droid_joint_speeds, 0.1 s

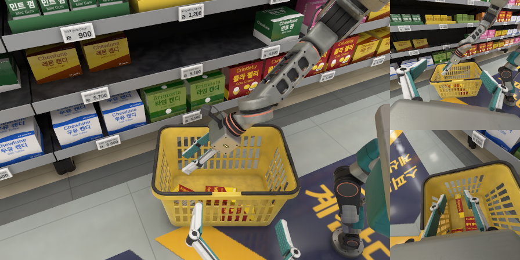R joints 71 28 -75 85 156 48 55, 652 -117 254, 62 23 -75, 35 -94 0, 52. L joints 19 20 0 104 133 -78 79, 453 146 457, 32 -94 -7, -92 -29 -28, 144. Torso joints 13. Camera 426 453 929, 25 -70 -67, -94 -34 0

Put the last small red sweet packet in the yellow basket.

[0.01, 0.27, 0.10, 0.69, -0.09, 0.35, -0.16, 0.64, 0.00, 0.00, 0.00, 0.00, 0.00, 0.00, 0.00, 0.00, 0.000]
